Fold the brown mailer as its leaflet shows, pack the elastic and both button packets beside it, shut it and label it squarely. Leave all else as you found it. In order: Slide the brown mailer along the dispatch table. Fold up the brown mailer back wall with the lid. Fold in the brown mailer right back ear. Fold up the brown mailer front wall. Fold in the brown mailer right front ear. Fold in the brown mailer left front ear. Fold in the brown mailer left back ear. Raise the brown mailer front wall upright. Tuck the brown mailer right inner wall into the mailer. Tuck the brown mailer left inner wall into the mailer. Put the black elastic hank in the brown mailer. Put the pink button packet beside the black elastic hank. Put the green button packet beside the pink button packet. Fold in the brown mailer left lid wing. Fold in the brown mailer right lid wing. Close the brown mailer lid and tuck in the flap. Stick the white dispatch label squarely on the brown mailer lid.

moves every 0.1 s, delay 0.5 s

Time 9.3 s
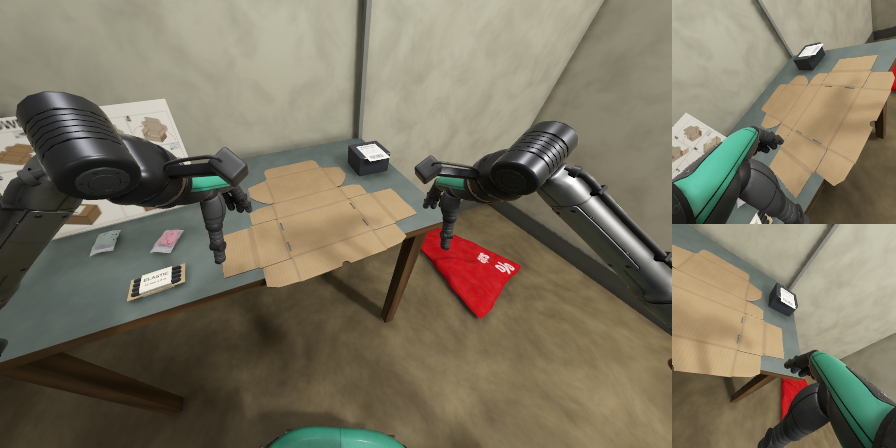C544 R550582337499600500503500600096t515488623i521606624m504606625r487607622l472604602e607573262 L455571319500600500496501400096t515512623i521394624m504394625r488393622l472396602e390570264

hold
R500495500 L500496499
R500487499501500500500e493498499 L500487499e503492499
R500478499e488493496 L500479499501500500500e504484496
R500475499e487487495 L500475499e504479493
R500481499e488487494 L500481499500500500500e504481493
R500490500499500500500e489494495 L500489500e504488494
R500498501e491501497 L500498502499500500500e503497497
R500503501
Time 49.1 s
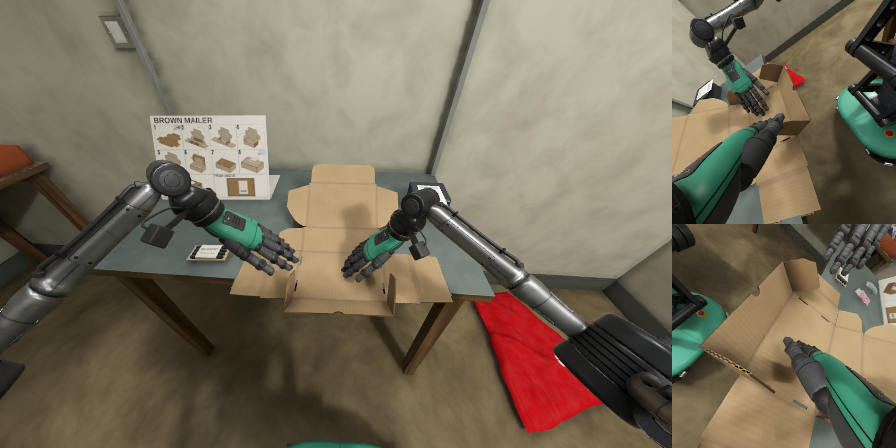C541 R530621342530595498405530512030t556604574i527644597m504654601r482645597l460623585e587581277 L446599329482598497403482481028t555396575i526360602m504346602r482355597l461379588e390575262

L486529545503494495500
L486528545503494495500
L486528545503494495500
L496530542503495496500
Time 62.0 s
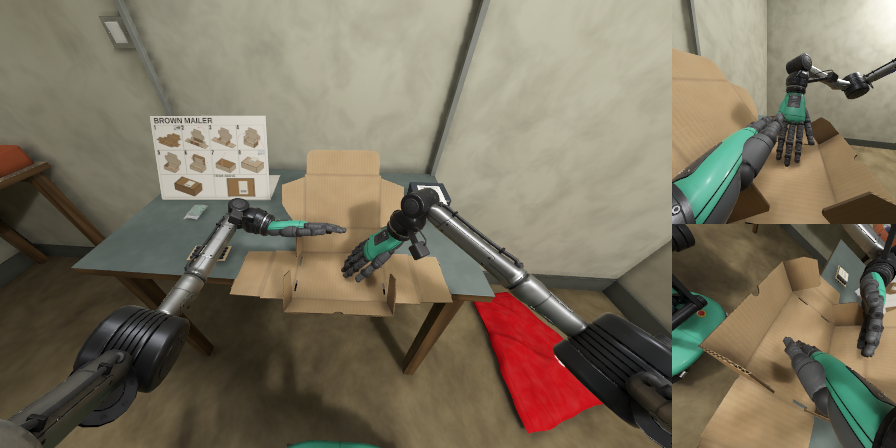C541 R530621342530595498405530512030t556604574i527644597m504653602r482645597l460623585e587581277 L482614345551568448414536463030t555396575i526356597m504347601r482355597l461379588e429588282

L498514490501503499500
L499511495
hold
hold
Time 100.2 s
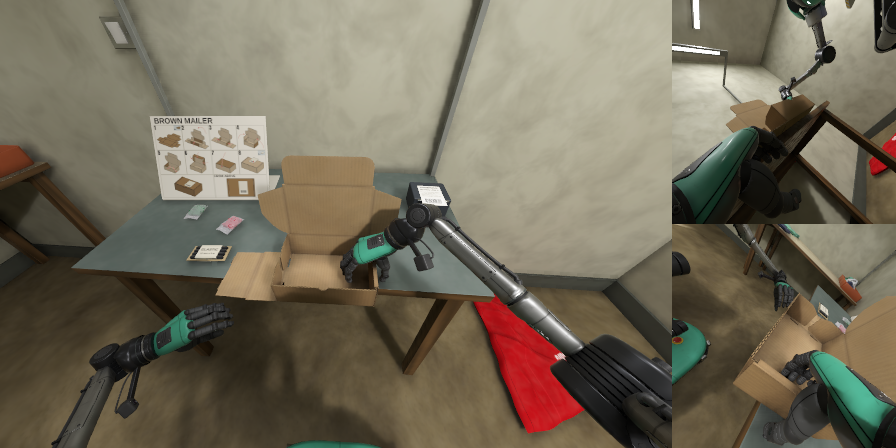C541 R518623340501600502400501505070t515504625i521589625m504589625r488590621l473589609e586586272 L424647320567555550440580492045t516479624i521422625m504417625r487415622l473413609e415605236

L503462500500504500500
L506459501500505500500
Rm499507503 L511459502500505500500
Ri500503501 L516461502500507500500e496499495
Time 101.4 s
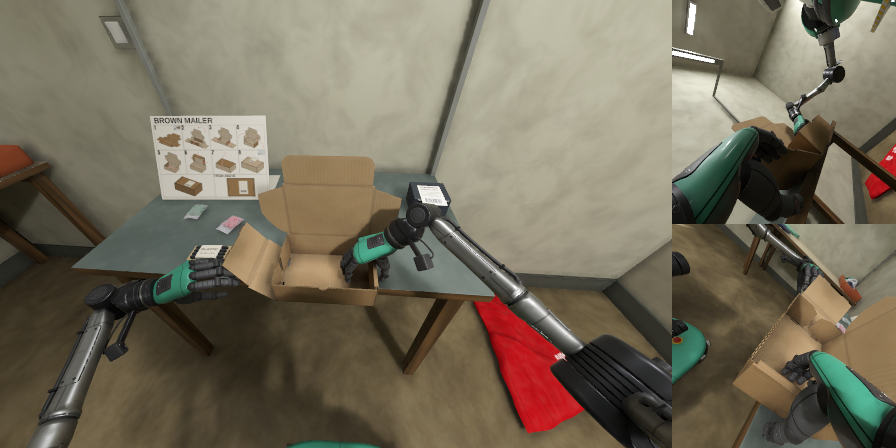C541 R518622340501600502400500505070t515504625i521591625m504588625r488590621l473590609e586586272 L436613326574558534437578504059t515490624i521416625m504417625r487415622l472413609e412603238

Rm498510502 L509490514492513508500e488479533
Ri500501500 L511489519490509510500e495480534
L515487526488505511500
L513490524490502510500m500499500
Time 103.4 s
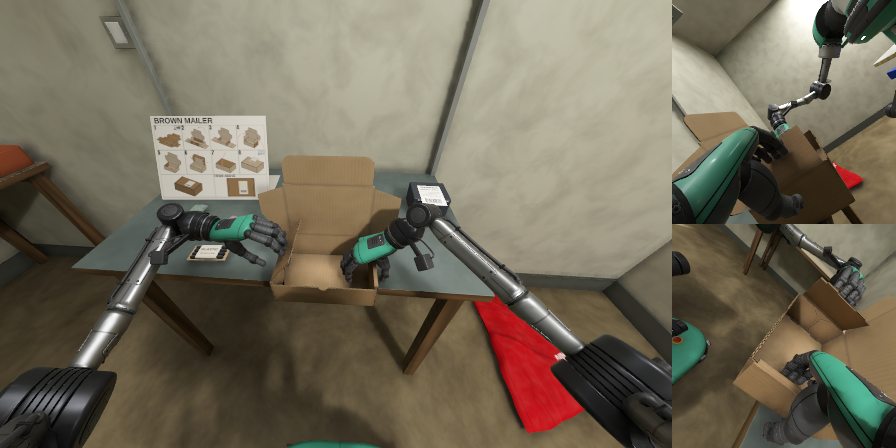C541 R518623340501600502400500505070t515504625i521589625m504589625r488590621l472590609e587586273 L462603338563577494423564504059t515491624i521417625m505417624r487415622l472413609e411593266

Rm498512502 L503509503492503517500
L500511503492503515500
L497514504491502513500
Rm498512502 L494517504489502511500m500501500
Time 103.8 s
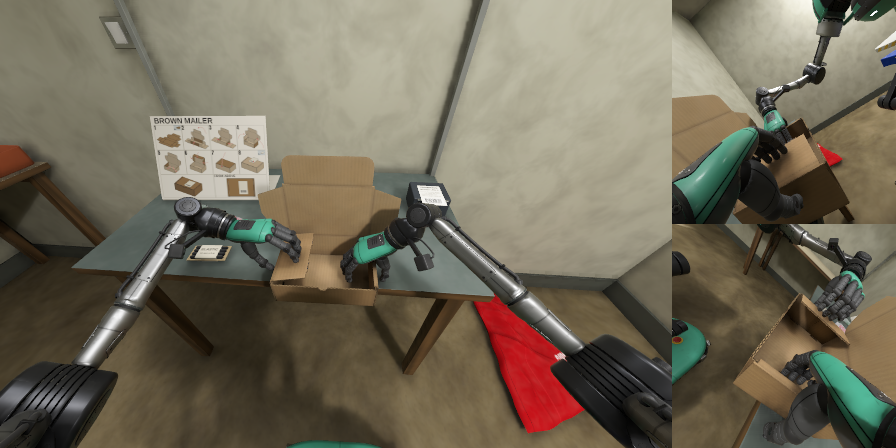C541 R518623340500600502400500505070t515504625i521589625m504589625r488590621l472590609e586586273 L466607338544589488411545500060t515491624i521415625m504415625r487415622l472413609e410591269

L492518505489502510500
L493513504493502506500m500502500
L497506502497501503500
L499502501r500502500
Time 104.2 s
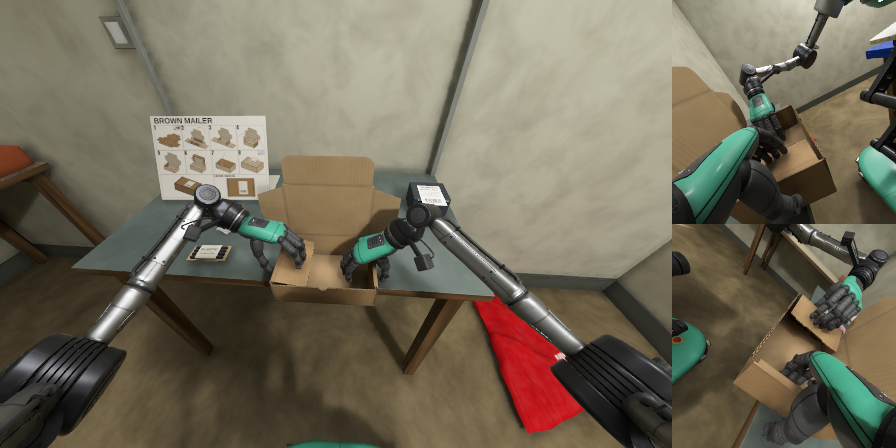C541 R518623340500600502400500504070t515504625i521589625m504589625r488590621l472590609e586586273 L466612338524594476403525500061t515491624i521415625m504414626r487415621l472413609e412587275

hold
L500502502500500501500t500497500i500503500r500501500l500502500
Rm498513502 L501503501504502506500t500495500i500505500l500505500
L502504500507503512500t500495500i500505500r500500501
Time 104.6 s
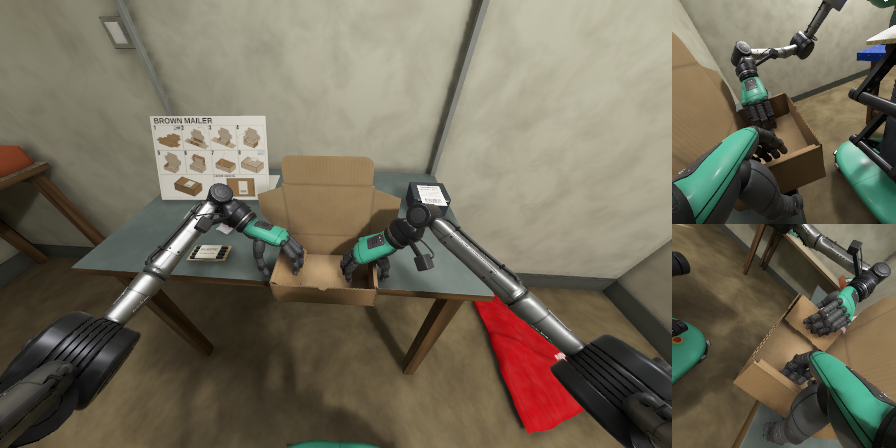C541 R518623340500600502400500504070t515504625i521589625m504589625r488590621l472590609e586586272 L463616338515593465401516500060t515491624i521415625m504415626r488414621l472413609e415584280

L502505500509504515500t500495500i500505500l500504500
L502506500509505515500t500496500i500499500l500504500
L501505501507504512500t500496500i500499500l500504500
L500503501504502507500t500497500r500500499l500504500
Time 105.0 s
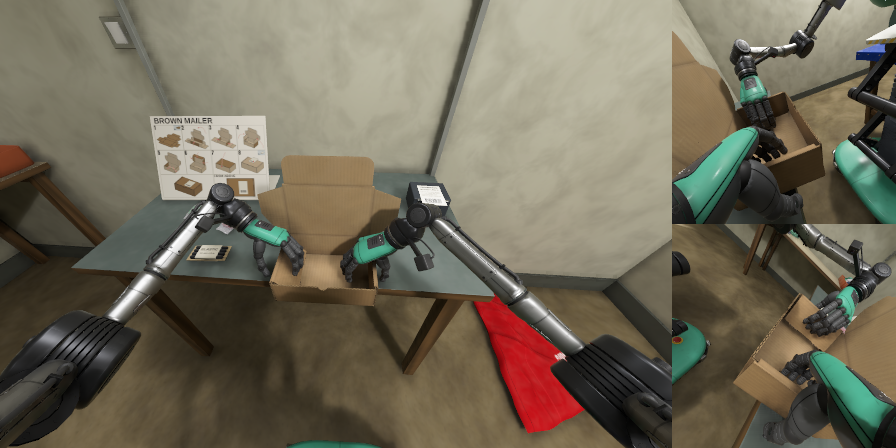C541 R518623340500600502400500504070t515504625i521589625m504589625r488590621l472590609e586586272 L464616338512594467401513501057t515488624i521418625m504415626r488414621l473416609e414584280

L500502501t499497500l500504500
L499502501500500501500t499497500l500504500
Lt500497500l500504500
L499502502t500497500l500499500
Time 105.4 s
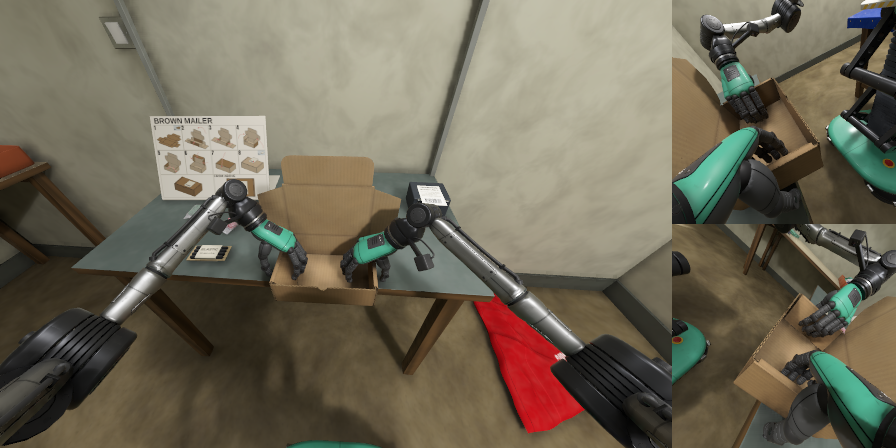C541 R518623340500600502400500504070t515504625i521589625m504590625r488590621l472590609e586586273 L464618338491597479401492507051t516483624i521418625m504415626r488414622l472421609e413583280

Lt500497500
hold
Lt500497500
hold
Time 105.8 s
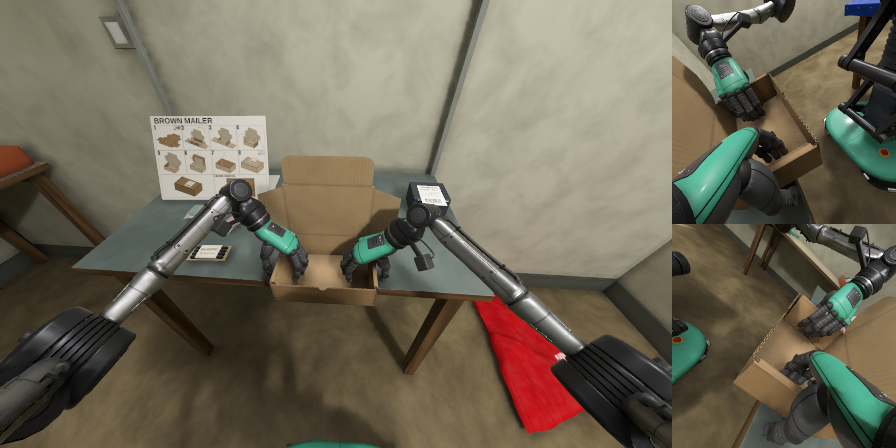C541 R518623340500600502400500504070t515504625i521589625m504590625r488590621l472590609e586586273 L464618338488597480401490508048t515479624i521418625m504415626r488414621l472425609e413583280

Lt500498500
Lt500498500
Lt500498500
Lt500498500
Lt500498500
Lt500498500
Lt500498500
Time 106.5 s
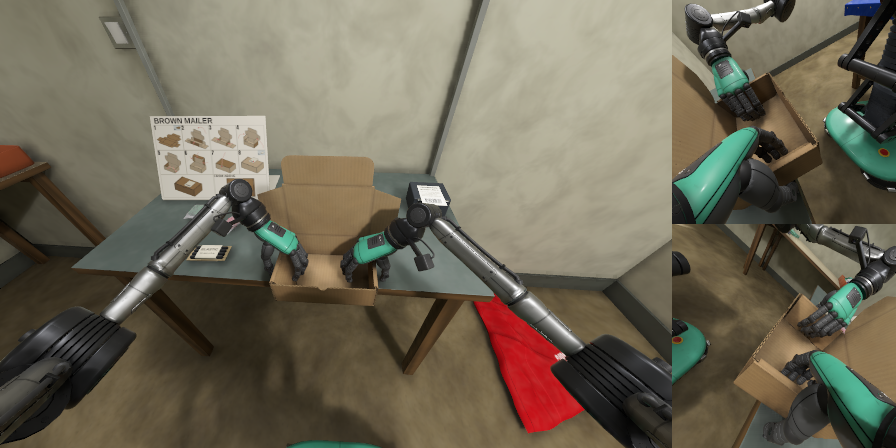C541 R518623340500600502400500504070t515504625i521589625m504590625r488590621l472590609e586586273 L464618338488597480401490508042t515474624i521418625m504415626r488414621l472423609e413583280

Lt500498500
Lt500498500
hold
Lt499498500
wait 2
Lt500499500
Lt500499500
Lt500499500
Lt500499500
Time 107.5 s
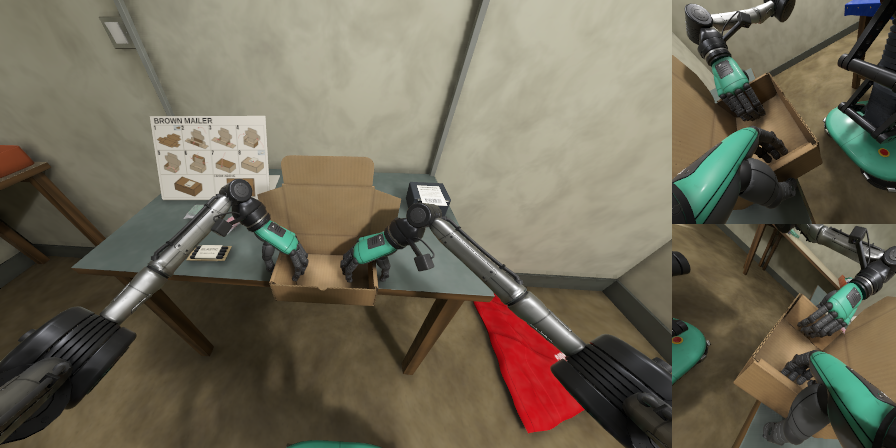C541 R518623340500600502400500504070t515504625i521589625m504590625r488590621l472590609e586586273 L464618338488597480401490508036t515468624i521418625m504415626r488414621l472423609e413583280

Lt500499500
hold
Lt501496498i500504500m500503499r500501500l500497500
hold
Li500504500l500499500
Lt500496499i500504500r500501500
Lt500495499m500502500l500499500
Lt500494499i499504500r500502500l500500499
Lt501493498i499505500m500502500
Lt501492498r500502500l500501500
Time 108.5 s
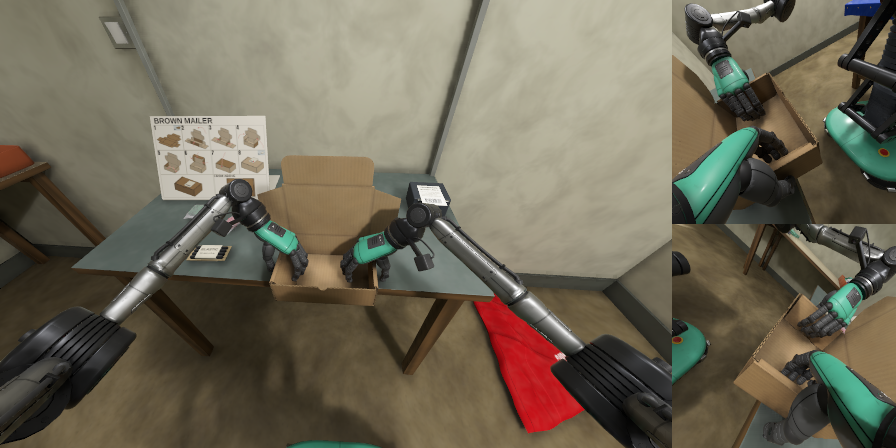C541 R518623340500600502400500504070t515504625i521589625m504589625r488590621l472590609e586586272 L464618338488597480401490508032t515466623i521419625m504417625r488415621l472421609e413583280

Lt501491497i500506499m500502500r500502500
Lt501490497i500507499m500503500r500502500
Lt501489496i500507499r500502500l500502500
Ri500501500 Lt501487495i500507499m500503499r500502500l500501500
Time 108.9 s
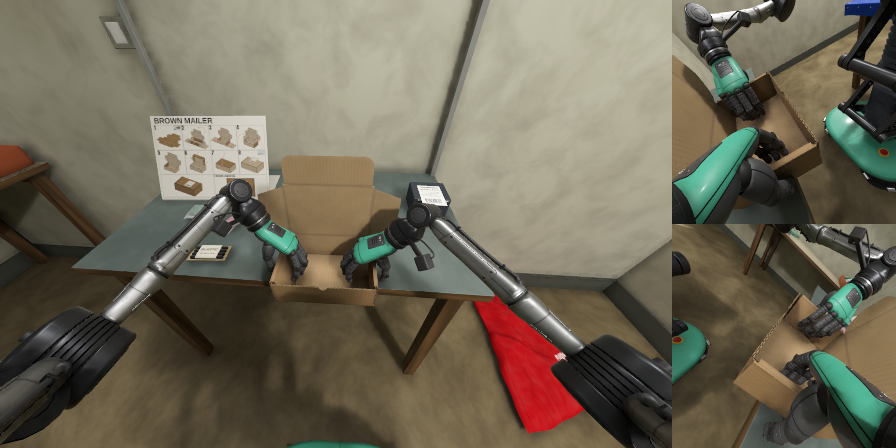C541 R518623340500600502400500504070t515504625i521589625m504589625r488590621l472590609e586586272 L464618338488597480401490508030t515465623i521421625m504418625r488416621l473421609e413583280

Lt501486495i500507499m500503499r500502500l500501500
Lt501486495i500507499r500502500l500502500
Lt501485495i500507499m500502500r500502500
Lt501484494i500508499m500503500r500503500
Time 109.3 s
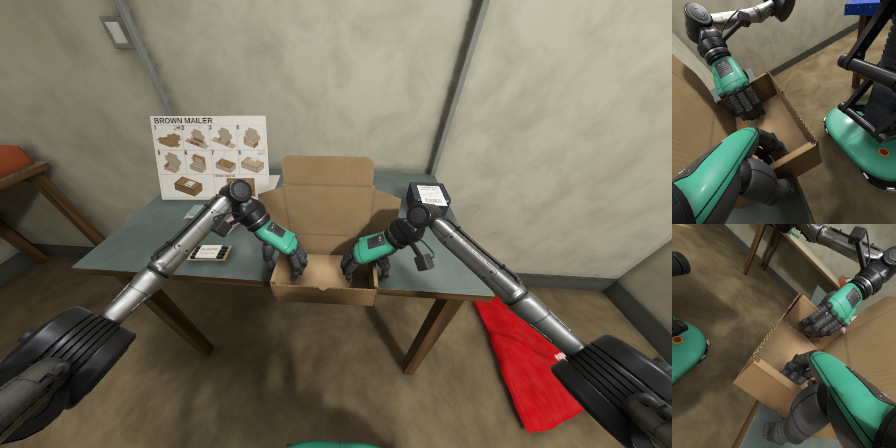C541 R518623340500600502400500504070t515504625i521589625m504589625r488590621l472590609e586586272 L464619338488597480401490508027t515464623i521423625m504421625r488419621l473422609e413583280

Lt501483494i500509499
Lt502481492i500510498m500504499r500503500l500501500
Lt502480492i499511498r500503500
Lt502479491m500504499l500502500
Lt502478491i499511498r500503500
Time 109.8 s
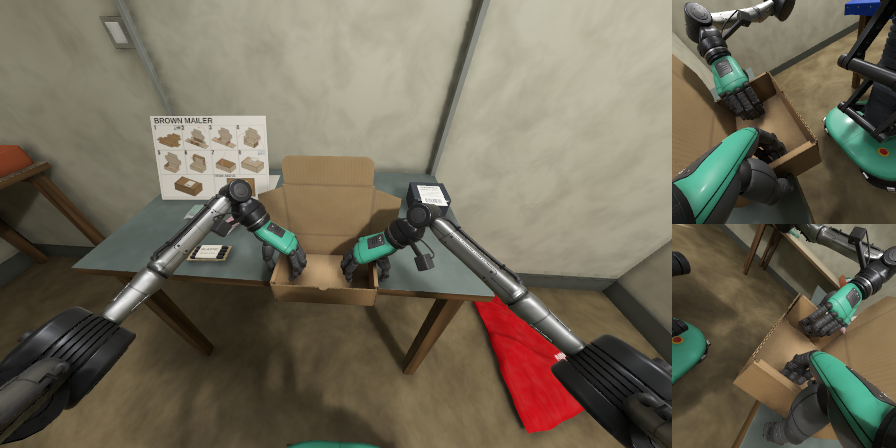C541 R518623340501600502400500504070t515504625i521590625m504589625r488590621l472590609e586586272 L464619338488597480401489508023t515462623i521425625m504423625r488423621l473424609e413583280

Lt502477490i500512498m500505499
L501500501500500498500t502476489i500513497r500503499l500499500
Rm498514502 L501500501500500496500t503475489r500504499
L501499502499500495500t503474488i500514497m500505499l500501500
L500499502499500494500t503473487m500505499
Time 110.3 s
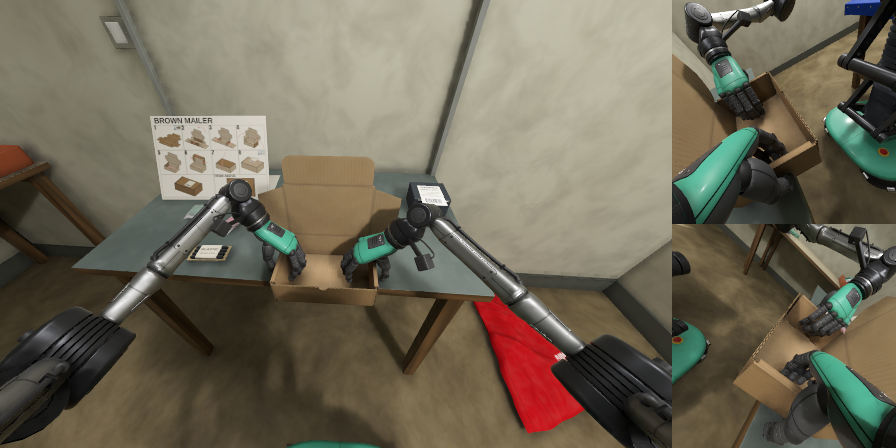C541 R518623340501600502400500504070t515504625i521590625m504589625r488590621l472590609e586586272 L464619338488597480401490508022t515462623i521426625m504424624r488424621l473426609e413583280

Rm498514501 L500499502500500494500t503473487i500515497m500506499
L500498501500500494500t503472486r500503500
L501498501499500494500t503472486i499516496m500506498r500504500l500501500
Lt504471485i499517495m501506498l500502500
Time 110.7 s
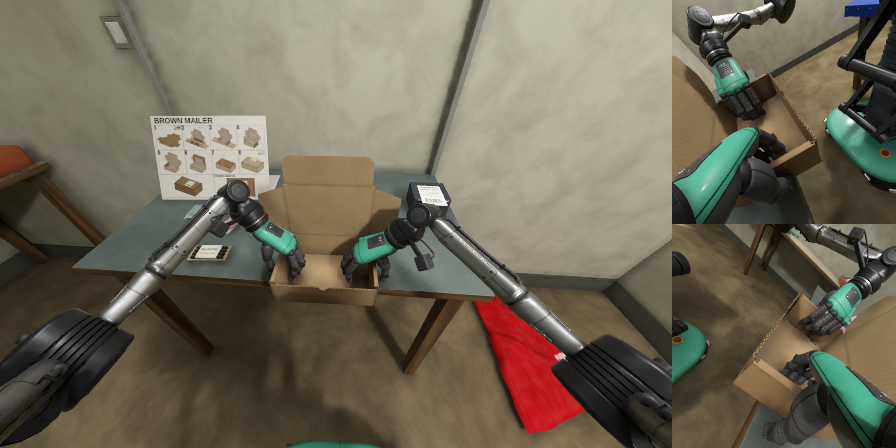C541 R518623340501600502400500504070t515504625i521590625m504589625r488590621l472590609e587586272 L463619338491598480401493508020t515461623i521427625m504425624r488425621l473425609e413583279

Rm498515502 L503498502500501497500t504471484i499517495m501506498r500504499
Lt504470484i499517495r500504499l500502500
Lt504470483m500505499r500504499
L504497501t504469482i500516495r500503500l500502500
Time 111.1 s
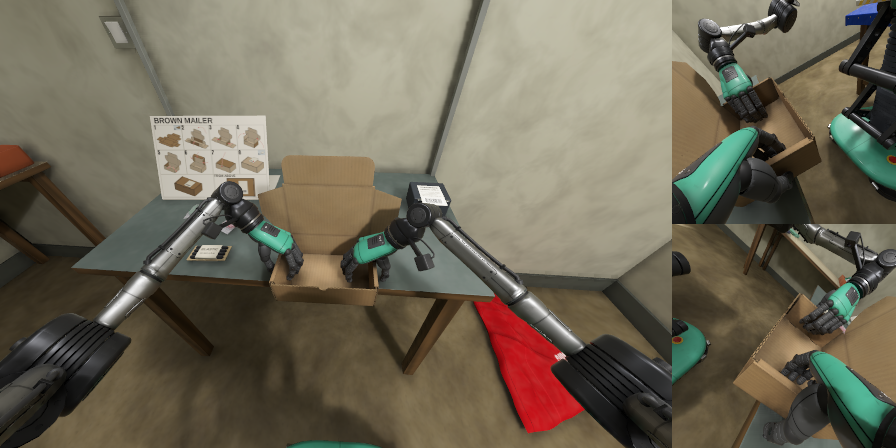C541 R518623340501600502400500504070t515504625i521590625m504589625r488590621l472590609e587586272 L463618338499598479400500507016t515459622i521428625m504427624r488427621l473427609e412584278

Lt505469482i500516495m500504499r500503500
Lr500503500l500502500
Rm498516501 Lm500503499r500503500
Ri500499500 Lt504469483r500503500l500502500
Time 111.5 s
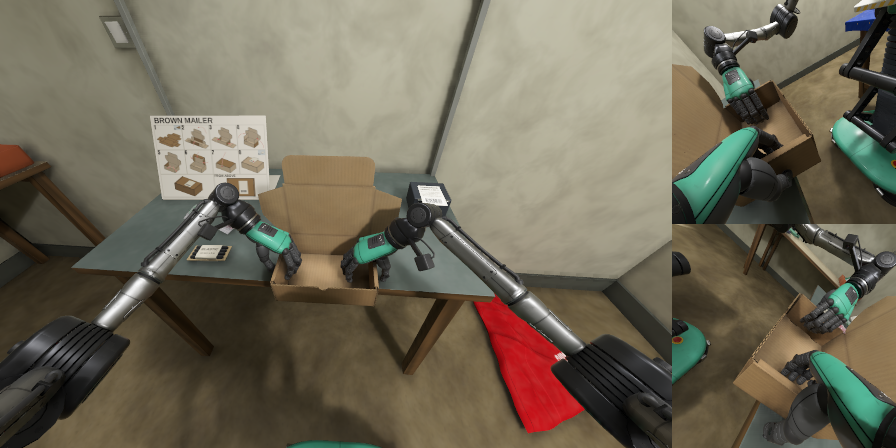C541 R518623340501600502400501504070t515504625i521589625m504589625r488590621l472590609e587586272 L462619338501598479400503508009t515456622i521432624m505431623r488431620l473429609e412584277

Rm498517501 Lm500502500r500502500
Lr500499500l499500500
Lr500498500
Rm497517501 Lr500499500l500499500
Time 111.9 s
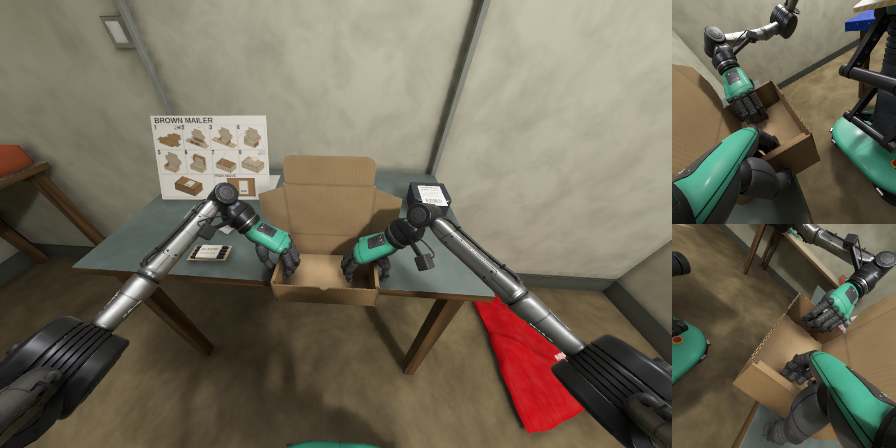C541 R518623340501600502400501504070t515504625i521589625m504588625r488590621l472590609e587586272 L462618338501598479400503508004t515454622i521436624m504434622r488435620l473431609e412584277

Lt504469481m500503499r500502500l500499500
Rm497518501 Lr500504499
Rt500499500i500498501m498512502r500498500l500499500 Lt504471483r500502500l500501500
R501507499498501497500t500503500i500494500m499498501r500495500l500496500 Lt503478489i500509498m500500499r500498501l500501500
R501500498i500495500m500496501r500495500l500497500 Lt502483492i500506498m500499500
R503496496499501498500m500495500r500495500 L505498501496500499500t501488495i500504499m500498501r500498500l500499500
R505494492500500501500t500503500i500495500m501495500r500495500 L502500499490500498500t500492497r500500499
R507494490500500503500t500503500m500495500r500495500l499503498 L500502497486500497500t500494498m500502500r501504499l500501500
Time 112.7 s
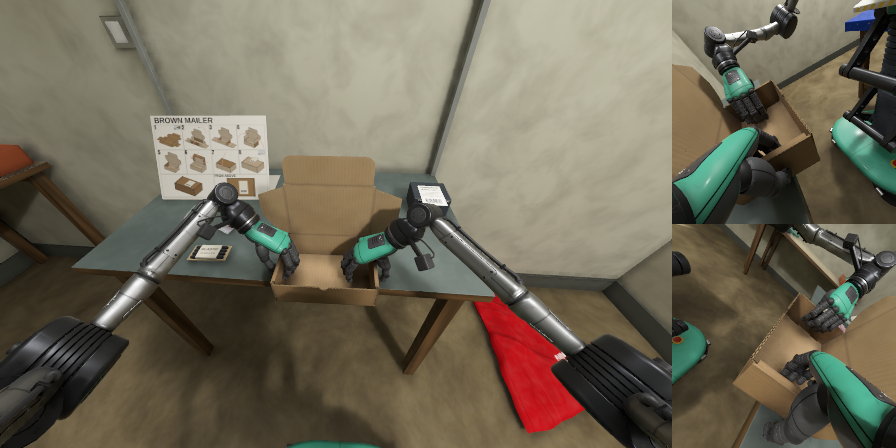C541 R518623340501600502400501505070t515504625i521589625m504589625r488590621l473589609e587586272 L462618338501598479400503508004t515454622i521436624m504435623r487436621l473431609e412584277

R508496490500500504500t500503500i500495500m500495500r500495500l499506498 L500503496484501497500t500495498r501503499l500501500
R506498493500500503500t500503500i500495500m500495500r500495500l499508498 L500504497485501497500t500495498r500501500
Rt500504500i500495500m500495500r500495500 L500506498488501498500i500506499r500501500
Rt500504500i500495500m500495500r500495500 L500508499493500499500t500495498i500505499
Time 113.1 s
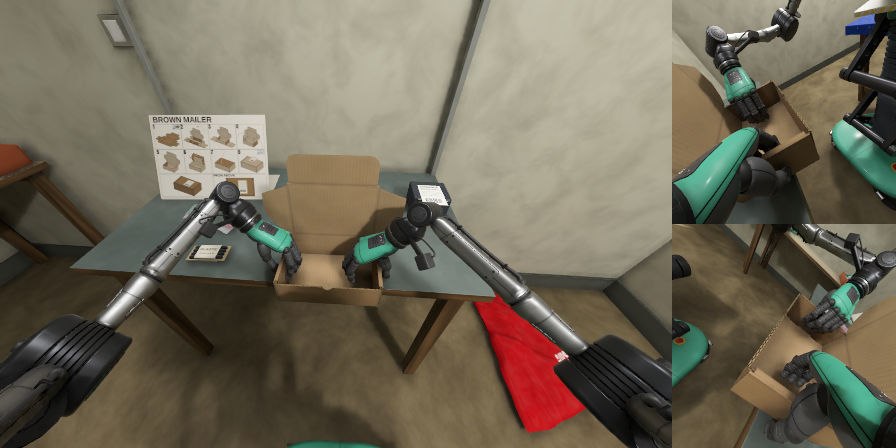C541 R519621338501600501400501506060t515507625i521583625m504582625r488583621l473583611e588586270 L463618337503596473400505508005t515452622i521432625m504432624r487433621l473431609e413584278

Rt500504500i500495500m500495500r500495500 L500511499496500500500
Rt500505500i500495500m500494500r500495500 L499514498
Rt500505500i500495500m500494500r500495500 L499516498t501492497m500499501
Rt500505500i500495500m500494500r500495500 L499516498i499505499
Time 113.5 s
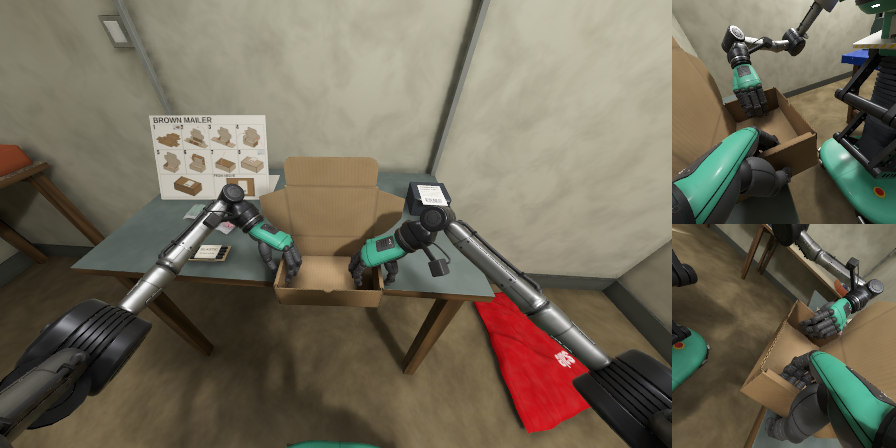C541 R521620335497600501400497506050t515511625i521577626m504576626r488577621l473589609e591587267 L463619336507589455401512507005t515453622i521433625m504433624r488434621l473432609e419582283

R500501502t500505500i500494500m500494500r500495500
Rt500505500i500494500m500494500r500495500 L499515498
Rt500505500i500494500m500494500r500496500
Rt500505500i500494500m500494500r500495500
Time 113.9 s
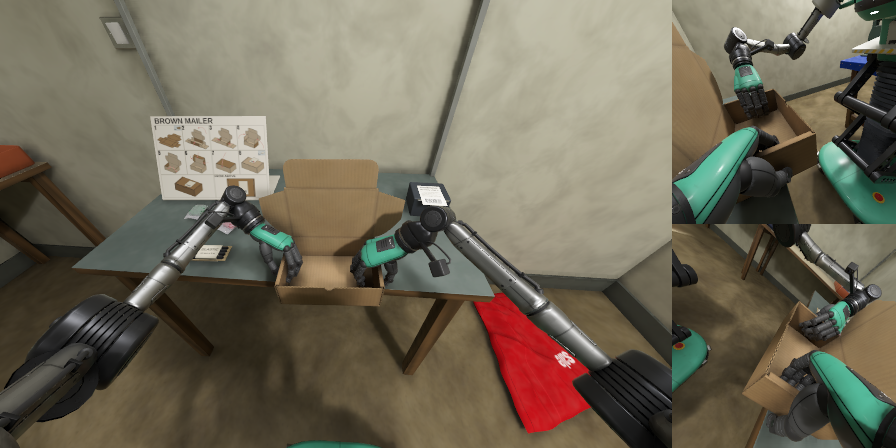C541 R521620336497600501400497505038t515517625i521570626m504569626r488571621l472591609e591587268 L464620337508589455401513508005t516453622i522433625m504433624r488435621l472432609e420582284

Rt500506500i500494500m500494500r500495500
Rt500501500i500494500m500494500r500495500
Ri500494500m500494500r500495500
Ri500494499m500495499r500495500
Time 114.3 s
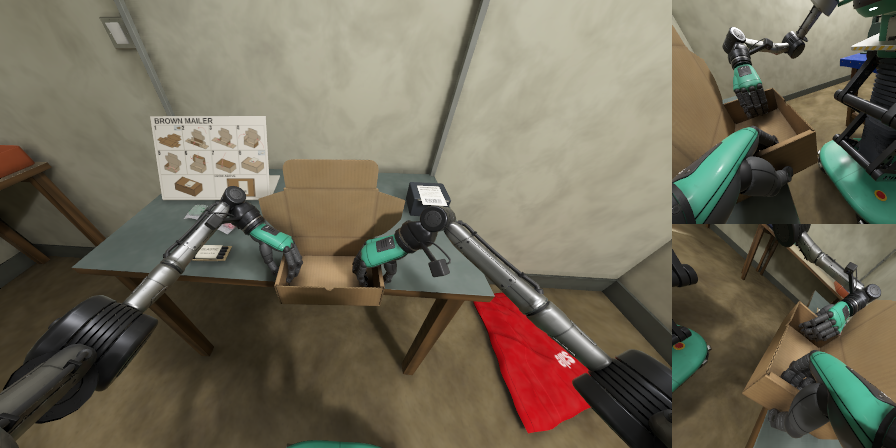C541 R521620336497600501400497505024t515523625i521563626m504561626r488564621l472591609e591587268 L464620337508590457401513508005t517453622i521433625m504432625r488435621l472432609e419582284

Rt500505499i500498499m500499499r500493500
Rt500510498i500498499m500500499r500492500
Rt501515497i500497499m500499499
Rt501515496i500496498
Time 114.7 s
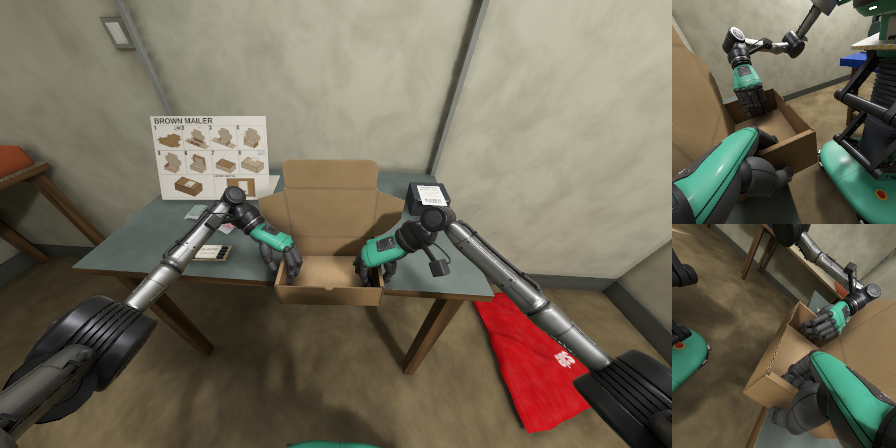C541 R521620336497600501400497506016t515524625i521556626m504554626r488558622l472590609e591587268 L464620337508590457401513508005t518453622i521433625m504432625r488435621l472432609e419582284

Rt501514496i500496498m500498499r500498500
Rm500498499r500498499 L499512498
L499508498
Rr500498499 L499504498
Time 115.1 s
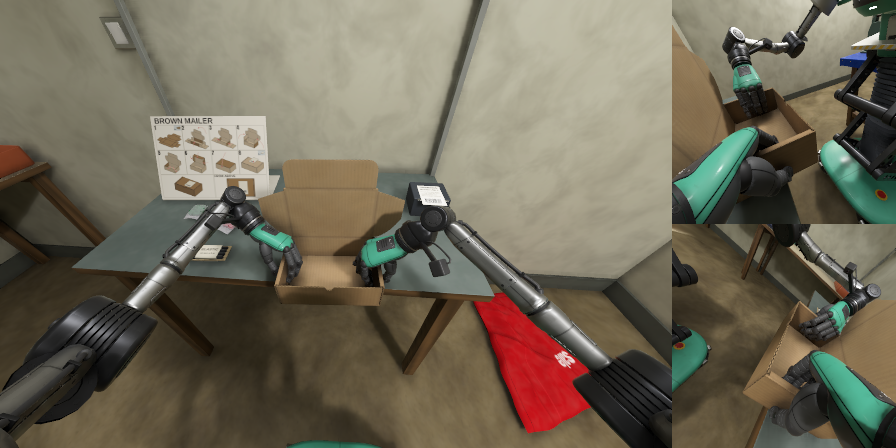C541 R521620336497600501400497506010t515526625i521552625m504552625r488550622l472591609e591587268 L463620337508590457401513508005t518453622i521433625m504432625r488435621l472432609e419582284

L499500498e498496503
R498500502 L500499499e497493504
R500500504500501501500t500513497 L502499503496500501500e502491508
R502500506500502501500 L504500507497501501500e509489511
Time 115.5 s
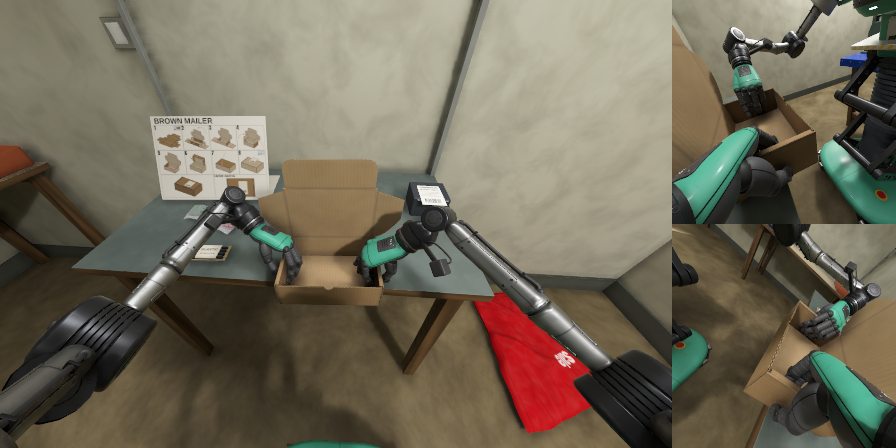C541 R522620336497600501400497505006t515528624i521549623m504550624r488549622l472591609e591587268 L463620337508590456401513508006t517453622i521433625m504432625r488435621l472432609e419582284

R504501509 L506500511498502500500t501491497
R505501510500502500500r501497499 L507500513498503500500t502491497
R505502510500503500500t500512497 L508501514
R505502510500503500500 L508501513499503501500t502490496
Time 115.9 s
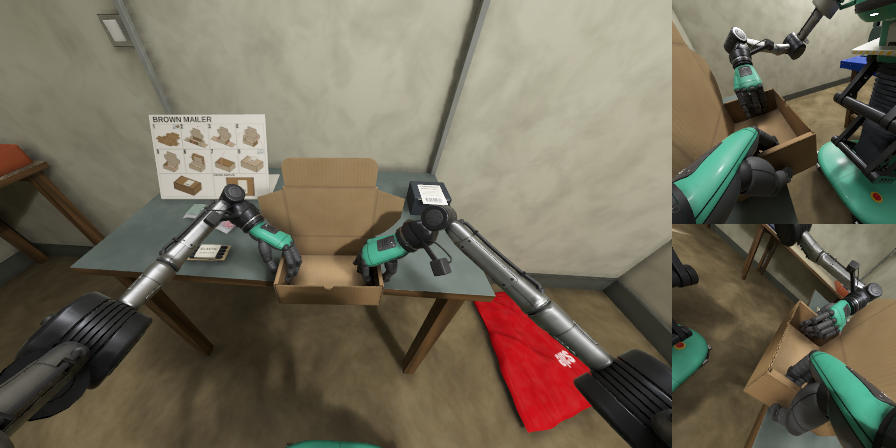C541 R522620336497600501400497506006t516528624i521549623m504550624r487550622l472591609e592587268 L464619336507588454401512507006t516454623i520433625m504432625r488435621l472432609e418580284

R505501509500502500500 L506500511
R504501507500502500500 L505500509499502501500
hold
R500502502r500496498
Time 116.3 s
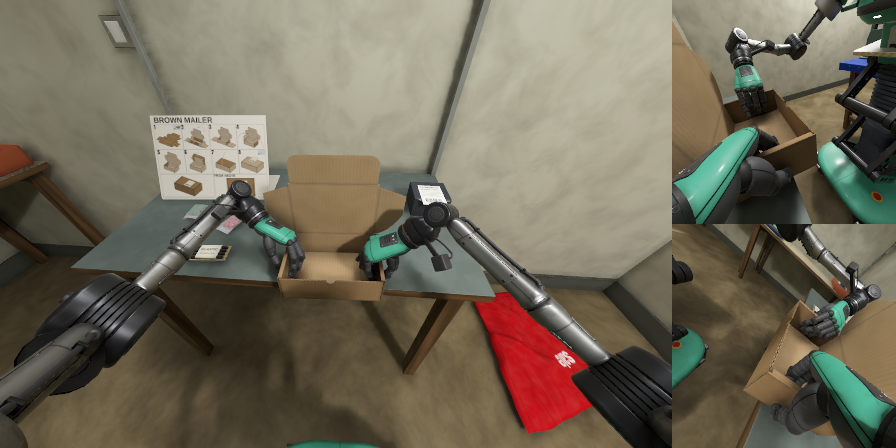C541 R524620339497600501400497509006t515529624i521549623m504550624r488550622l472591609e591586269 L466619341507588452401513510006t516454623i520433625m504432625r488435621l473432609e424575290

hold
Lt503490496
Ri499499500 B501500500
R500501501 B507500500
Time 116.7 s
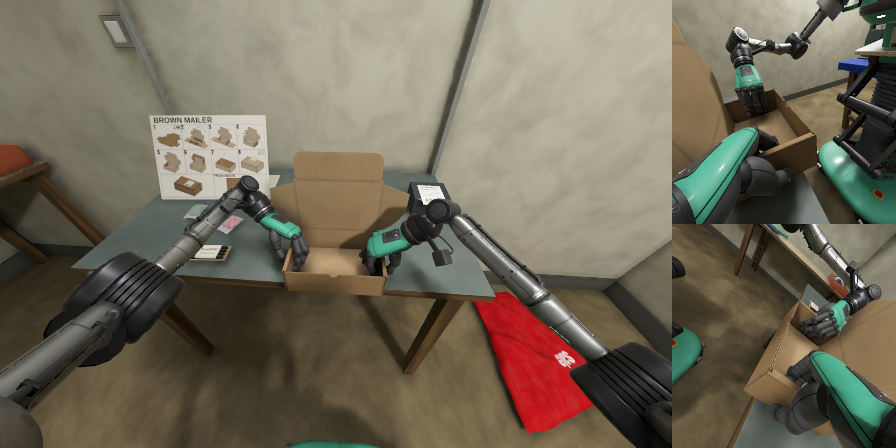C541 R525620342497600501401497511006t515529624i521549623m504550624r488550622l472591609e591586270 L467619345505588452401512512006t516454623i520433625m504432625r488435621l473432609e430571294

B515500500
B521499500
B522499500
B518500500
L501500498 B510500500
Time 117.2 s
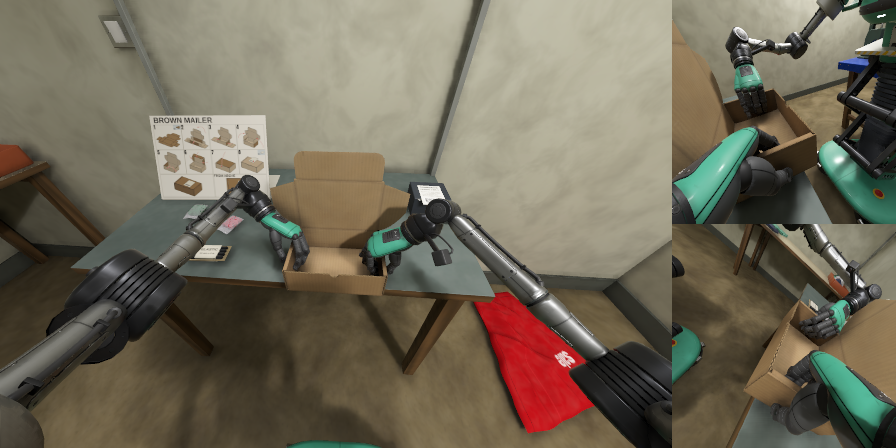C541 R525620342497600501401497511006t515529624i520549624m504550624r487550622l472591609e591586270 L467619346505588453401512512006t516454623i520433625m504432625r488435621l473432609e430571295

hold
Lt503490496
hold
hold
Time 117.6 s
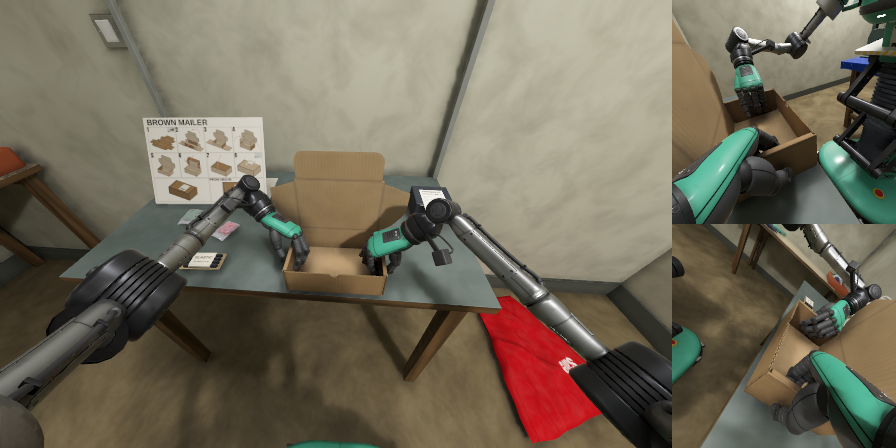C541 R525620341497600500401497511006t515529624i520549624m504550624r487550622l472591609e590585269 L467619345505588452401512512006t516454623i520433625m504432625r488435621l473432609e430571293

R500500501t500509498 L500500501500500500500t503492497i500504499
Rt500504499m500499500r500499500 L500500500t501497499i500501500
Rt500499500i500501500m500501500r500501500 Lt500501500i500499500
Rt500499500r500501500l500501500 Li500499500m500498500r500498500l500498500
